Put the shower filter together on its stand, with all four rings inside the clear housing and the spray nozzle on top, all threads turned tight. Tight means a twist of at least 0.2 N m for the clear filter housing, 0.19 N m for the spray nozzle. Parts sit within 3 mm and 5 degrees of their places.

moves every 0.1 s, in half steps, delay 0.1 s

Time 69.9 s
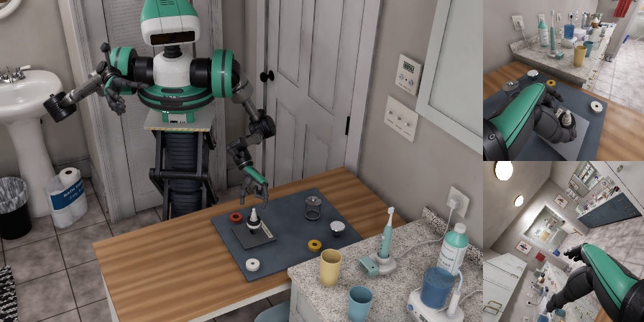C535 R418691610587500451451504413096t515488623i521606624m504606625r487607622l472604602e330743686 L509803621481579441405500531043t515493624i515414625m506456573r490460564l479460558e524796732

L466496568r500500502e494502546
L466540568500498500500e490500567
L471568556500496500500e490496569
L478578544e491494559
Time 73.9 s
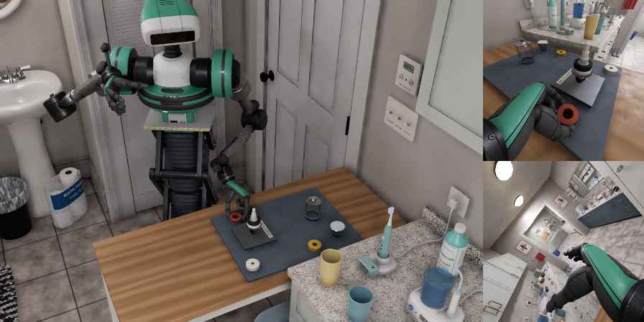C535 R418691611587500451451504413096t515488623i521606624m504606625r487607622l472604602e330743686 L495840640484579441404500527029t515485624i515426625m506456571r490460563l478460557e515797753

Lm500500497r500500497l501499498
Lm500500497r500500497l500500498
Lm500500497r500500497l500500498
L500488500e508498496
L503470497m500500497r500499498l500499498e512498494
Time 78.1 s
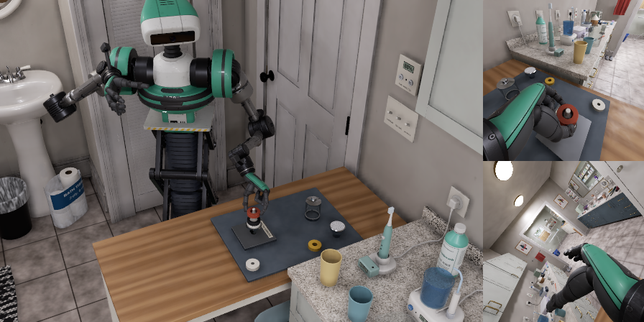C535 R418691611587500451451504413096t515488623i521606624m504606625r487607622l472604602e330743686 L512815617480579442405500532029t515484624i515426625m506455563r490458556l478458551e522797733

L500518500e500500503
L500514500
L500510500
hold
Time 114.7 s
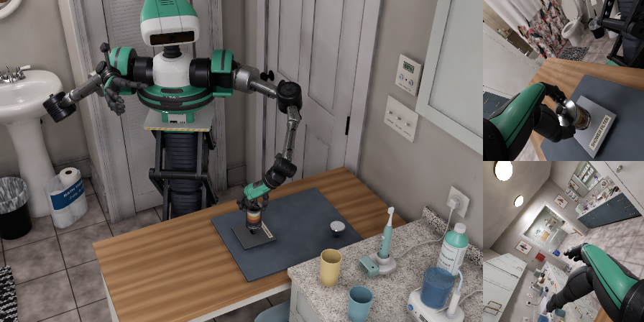C535 R418691611587500451451504413096t515488623i521606624m504606625r487607622l472604602e330743686 L512809615499600499597501475051t516487624i524420625m507420625r490457556l478458551e541739682

L507506501502602501500
L506506499502602501500
L506504499503598503500
L506504499504566501500
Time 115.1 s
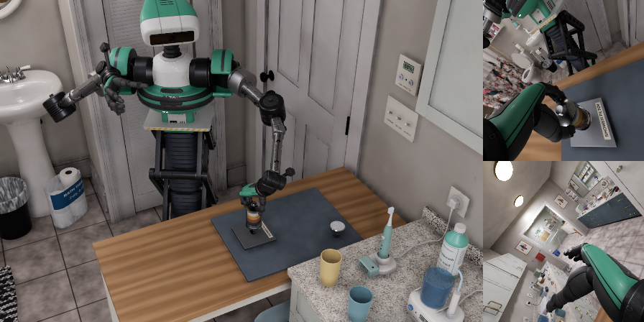C535 R418691611587500451451504413096t515488623i521606624m504606625r487607622l472604602e330743686 L511809615497600500561501420051t515486624i524420625m507420625r490457556l478458551e528741672

L506504499503528500500
hold
hold
L501500498500500500500
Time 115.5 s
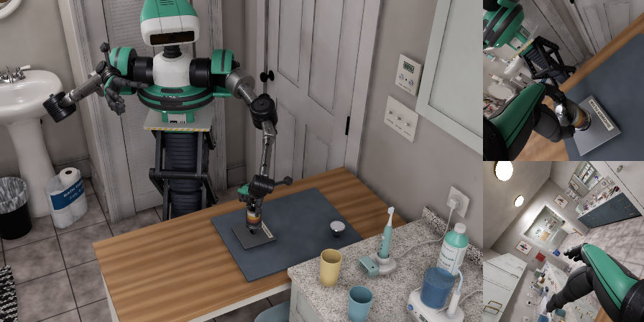C535 R418691611587500451451503413096t515488623i521606624m504606625r487607622l472604602e330743686 L511809615497600501534502406051t515486624i524420625m507420625r490457556l478458551e522741668

hold
hold
hold
Lt502481497m499513497
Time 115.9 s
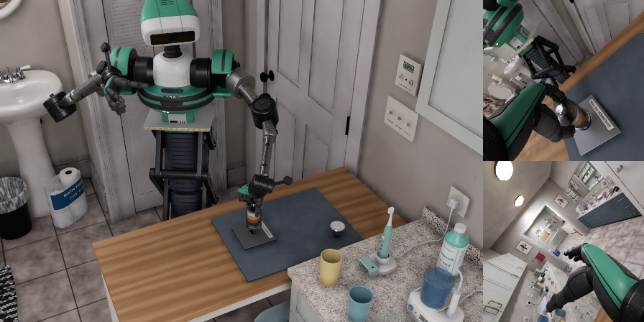C535 R418691611587500451451503413096t515488623i521606624m504606625r487607622l472604602e330743686 L511809615497600501534502406051t515486624i524419625m507420625r490457556l478458551e522741668

L504504498t501491499i499507499m500506499
L506504499503500500500t500501500i500499500m501500500
L506504499m500499500
L506504499501494498500t500502500i500499500m500499500
L504502501503458497500t500502500i500499500m500498500
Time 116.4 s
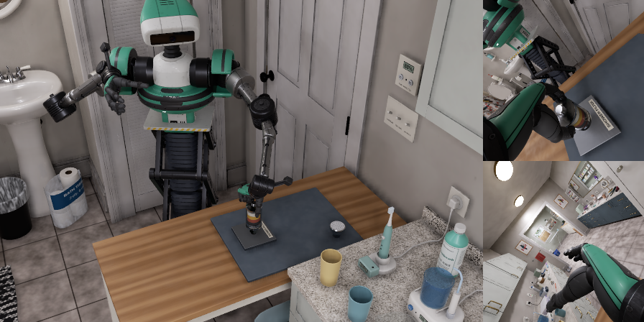C535 R418691611587500451451504413096t515488623i521606624m504606625r487607622l472604602e330743686 L512809615497600502535502406055t515488624i524417625m507418625r490457556l478458551e522742668

L504502501503418497500t500503500i500497500m500498500
L502500501500398497500t500507500i500493500m500494500r500501504l500501501e578496550
L502498501501394496500t500506500i500493500m500494500l501502505
L500498503501394498500t500504500i500497500m500496500r500503504l500501504
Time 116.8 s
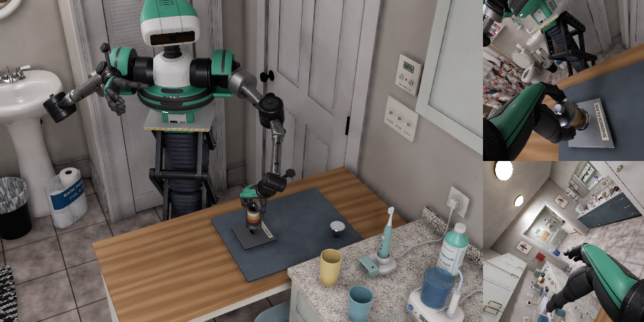C535 R419691610587500451451504413096t515488623i521606624m504606625r487607622l472604602e330743686 L512810615499600502582502442065t515493624i524412625m507413626r490458558l478459551e535741678

L497498503501392498500i500501500m500499500r500501505l500501503e583486585
L497496503501392498500m500501500r500501505l501502503
L499498502501394498500r500500504l501502503
L500498503501400498500
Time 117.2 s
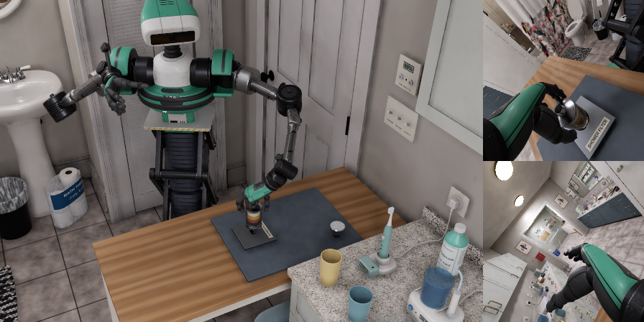C535 R418691611587500451451503413096t515488623i521606624m504606625r487607622l472604602e330743686 L512810615499600502600501508069t515495624i524411625m507411626r490460563l478461556e548739691

L500500503500404497500r500500501l500500501
L499500502500412497500r500500501l500499501
L497498500500424497500
L499498502500430497500l500499501
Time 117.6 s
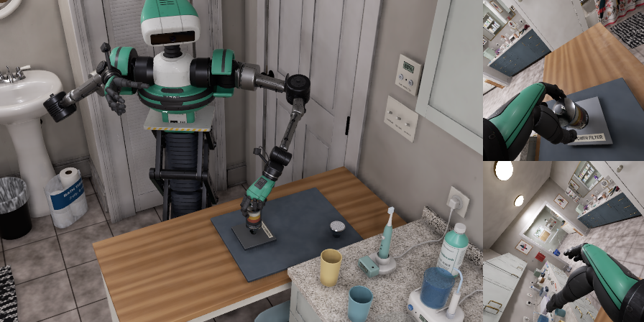C535 R418691611587500451451503413096t515488623i521606624m504606625r487607622l472604602e330743686 L512810615498600502565499576069t515495624i524412625m507411626r490460566l479462558e557736707

L500498500501430498500
L500498500501430498500
L501498498500428497500e499496494
L501498498500420497500
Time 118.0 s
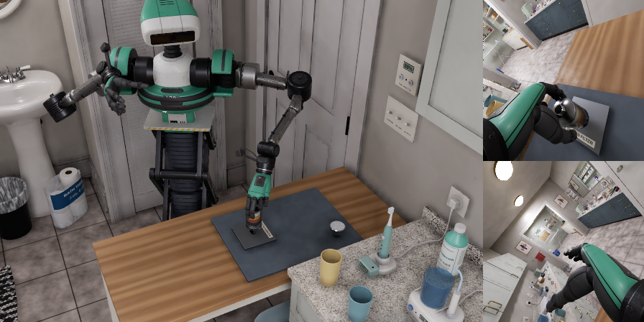C535 R418691611587500451451503413096t515488623i521606624m504606625r487607622l472604602e330743686 L512809616498600503519498598069t515495624i524412625m507411626r490460566l478461559e557735709

L500498497500408497500
L501498498501400496500
L501498498501396496500e465500428
L501498498502394494500
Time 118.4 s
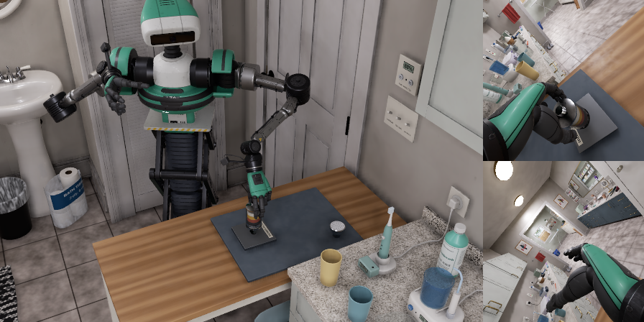C535 R418691611587500451451504413096t515488623i521606624m504606625r487607622l472604602e330743686 L512809615497600502452497588069t515495624i524412625m507411626r490460566l478461559e553736698

L500498500504392495500
L500500503504392495500
L499500502504394495500e440514431
L499500502505394497500
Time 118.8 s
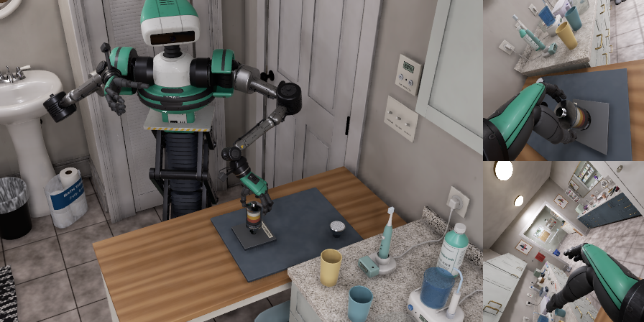C535 R418691610587500451451504413096t515488623i521606624m504606625r487607622l472604602e330743686 L512809615498600501404498527069t515495624i524412625m507411626r490460566l478461559e541738683

L499498502504394498500e440516447
L497500503504418498500
L499500502501460498500
L500500503
